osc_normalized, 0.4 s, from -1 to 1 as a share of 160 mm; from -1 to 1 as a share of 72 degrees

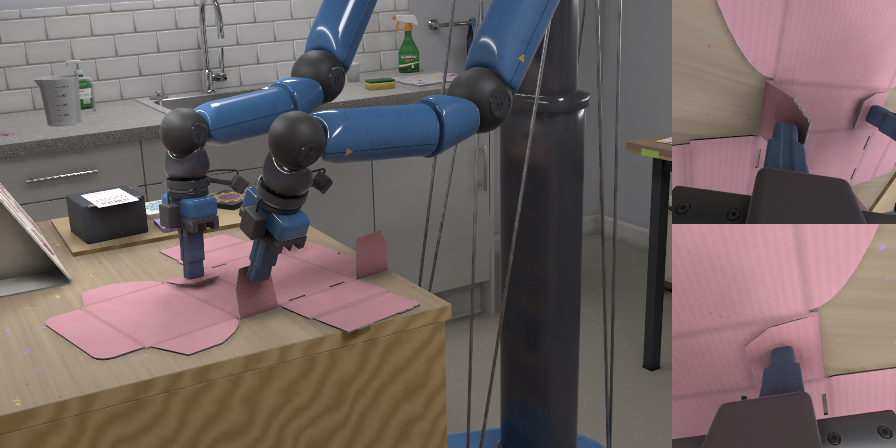R 610 -108 21, 6 3 -100, 3 -100 -3, 0. L 605 81 63, 6 -42 -90, 2 -90 43, 0. Base. Camera 1251 1112 484, -58 -76 -28, -78 62 -5

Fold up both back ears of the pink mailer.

[0.000, 0.000, 0.000, 0.000, 0.000, 0.000, 1.00, 0.005, -0.192, -0.197, 0.221, 0.005, 0.000, 1.00, 0.000, 0.000, 0.000]
